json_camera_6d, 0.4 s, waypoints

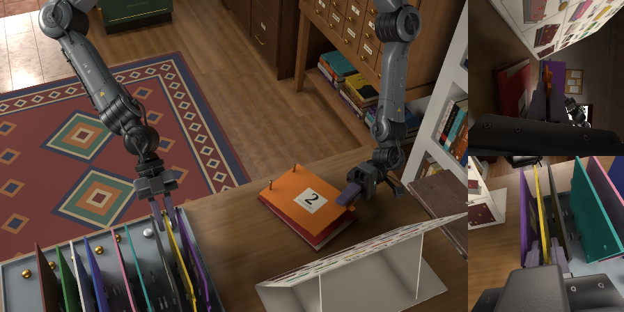R -157 161 1148, 30 96 -1, -93 28 -24, 19. L 282 123 1269, -71 56 -41, -16 -71 -68, 9. Base. Camera 1081, -2 -68 -73
{"right": {"position": [-0.157, 0.161, 1.148], "rotation": [0.224, -0.084, -0.971, -0.929, 0.284, -0.239], "gripper": 0.019}, "left": {"position": [0.282, 0.123, 1.269], "rotation": [0.680, 0.421, -0.600, -0.164, -0.710, -0.684], "gripper": 0.009}, "base": [0.000, 0.000, 0.000]}

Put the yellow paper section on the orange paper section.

{"right": {"position": [-0.156, 0.163, 1.148], "rotation": [0.224, -0.083, -0.971, -0.929, 0.283, -0.239], "gripper": 0.019}, "left": {"position": [0.281, 0.123, 1.269], "rotation": [0.675, 0.402, -0.619, -0.189, -0.717, -0.671], "gripper": 0.000}, "base": [0.000, 0.000, 0.000]}
